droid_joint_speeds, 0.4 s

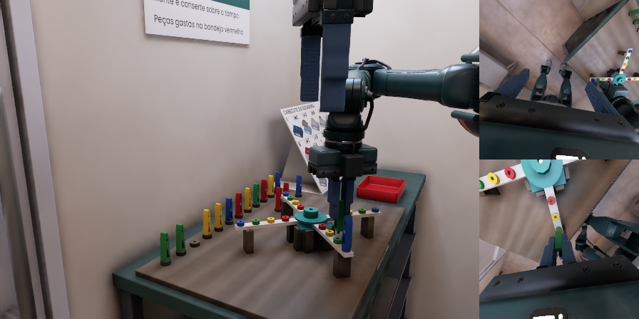R joints 93 64 -96 135 -91 87 147, 321 -221 134, 0 0 -100, -97 -24 0, 11. L joints 141 14 -118 88 -40 84 -121, 415 34 362, 0 0 -100, 0 -100 0, 110. Torso joints 457. Base. Camera 492 433 387, 2 -97 -23, -100 -1 -1

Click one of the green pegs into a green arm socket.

[-0.05, 0.00, -0.03, 0.00, -0.07, -0.04, 0.01, 1.00, 0.00, 0.00, 0.00, 0.00, 0.00, 0.00, 0.00, 0.00, 0.000, 0.000, 0.000, 0.000]
